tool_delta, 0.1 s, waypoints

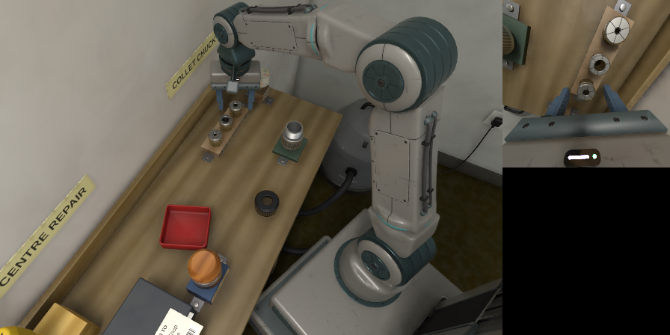R -19 645 588, -1 100 0, -100 -1 -5, 62. Camera 695, 3 85 53, 100 -3 0

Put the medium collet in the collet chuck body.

R500500500
